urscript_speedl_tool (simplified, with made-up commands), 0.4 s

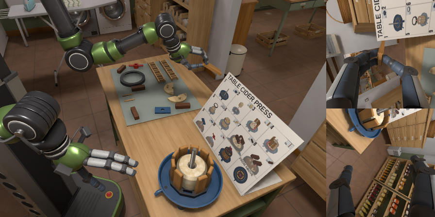R -117 479 274, 76 64 -9, 63 -77 -7, 126, tips 0 -75 146, 12 74 147, -12 74 147. L 174 458 803, 88 47 12, -47 88 5, 5, tips 0 11 144, 12 -12 146, -12 -12 146. Base. Camera 773, 0 67 74, 100 -1 0

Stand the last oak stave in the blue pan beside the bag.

right: speedl(in_tool([0.000, 0.000, 0.000, 0.00, 0.00, 0.00]), a=5)
right: rq_move(0)
right: set_thumb([0.000, 0.000, 0.000])
right: set_index([0.000, 0.000, 0.000])
right: set_middle([0.000, 0.000, 0.000])
left: speedl(in_tool([0.270, -0.041, -0.063, -0.19, -0.35, -0.94]), a=5)
left: rq_move(255)
left: set_thumb([0.000, 0.000, 0.000])
left: set_index([0.000, 0.000, 0.000])
left: set_middle([0.000, 0.000, 0.000])
set_base([0.000, 0.000, 0.000])
